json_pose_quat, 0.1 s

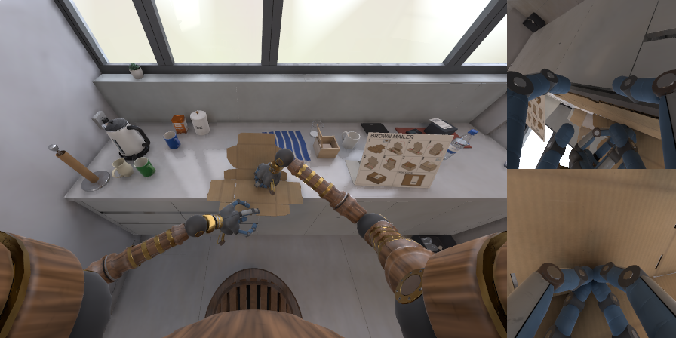R 638 -34 23, 14 35 -93, 65 68 35, 3, tips 0 -10 178, 12 2 180, -1 13 180, -12 1 179. L 448 17 20, 38 -72 -58, -3 62 -79, 79, tips 0 49 179, 49 0 179, 0 -49 179, -49 0 179. Base. Head 0 52. Camera 109 1 827, 62 0 -78, 0 -100 0
{"right": {"position": [0.638, -0.034, 0.023], "rotation": [0.001, 0.354, 0.915, 0.193], "gripper": 0.003, "thumb": [0.000, -0.010, 0.178], "index": [0.012, 0.002, 0.180], "middle": [-0.001, 0.013, 0.180], "ring": [-0.012, 0.001, 0.179]}, "left": {"position": [0.448, 0.017, 0.020], "rotation": [0.169, -0.101, 0.883, -0.427], "gripper": 0.079, "thumb": [0.000, 0.049, 0.179], "index": [0.049, 0.000, 0.179], "middle": [0.000, -0.049, 0.179], "ring": [-0.049, 0.000, 0.179]}, "base": [0.000, 0.000, 0.000], "head": [-0.001, 0.900]}

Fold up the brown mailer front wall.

{"right": {"position": [0.637, -0.035, 0.009], "rotation": [0.001, 0.353, 0.916, 0.191], "gripper": 0.001, "index": [0.010, 0.002, 0.179], "middle": [-0.002, 0.010, 0.178], "ring": [-0.011, 0.001, 0.179]}, "left": {"position": [0.468, 0.015, 0.020], "rotation": [0.163, -0.089, 0.884, -0.429], "thumb": [0.000, 0.050, 0.179], "ring": [-0.050, 0.000, 0.179]}}
